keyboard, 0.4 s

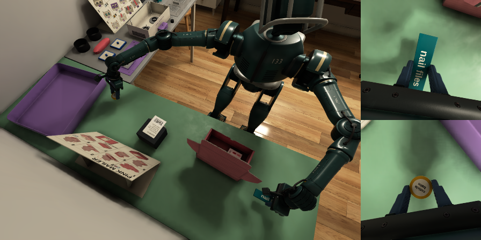R -419 869 637, -24 95 -22, -66 1 75, 46. L 357 872 60, -10 99 5, 51 1 86, 33. Base. Camera 1720, -3 88 47, 100 4 0

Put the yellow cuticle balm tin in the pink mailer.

R> d52 r43 s26 x10 L> x10
